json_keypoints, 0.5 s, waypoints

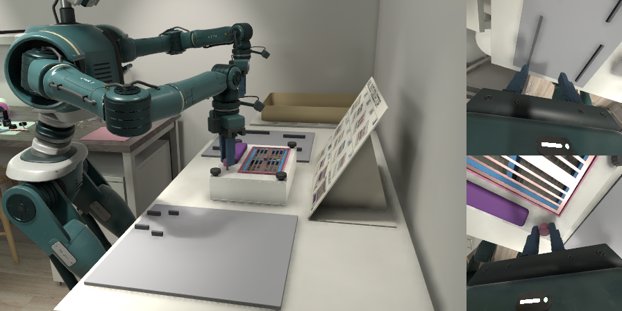R 465 -169 95, 0 0 -100, 50 -87 0, 21. L 490 338 172, 0 0 -100, -5 -100 0, 60. Base. Camera 534 -1227 462, -5 95 -32, 100 5 -2
{"right": {"points": [464.7, -168.6, 214.9, 454.8, -151.1, 94.9, 474.9, -186.3, 94.9]}, "left": {"points": [490.5, 337.1, 292.1, 488.1, 297.8, 171.9, 492.2, 377.4, 172.3]}, "base": [0.0, 0.0, 0.000]}

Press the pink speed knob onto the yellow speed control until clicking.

{"right": {"points": [464.7, -168.7, 209.0, 459.8, -160.1, 89.0, 469.7, -177.5, 89.0]}, "left": {"points": [490.6, 336.8, 292.0, 488.1, 297.7, 171.8, 492.3, 377.3, 172.2]}}
